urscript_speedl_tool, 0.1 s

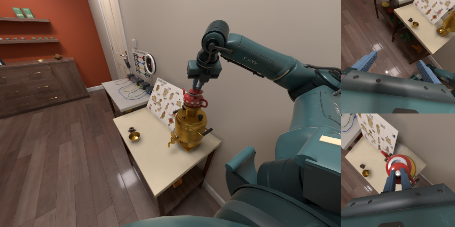R 116 194 474, -2 87 50, 100 1 3, 14. L -492 254 21, 11 70 71, 99 0 -16, 110. Base. Camera 601, 0 58 81, 100 0 0

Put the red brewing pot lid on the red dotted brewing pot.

speedl(in_tool([0.042, 0.003, 0.022, 0.00, 0.00, 0.00]), a=5) # right
rq_move(233) # right
speedl(in_tool([0.000, 0.000, 0.000, 0.00, 0.00, 0.00]), a=5) # left
rq_move(0) # left
set_base([0.000, 0.000, 0.00])
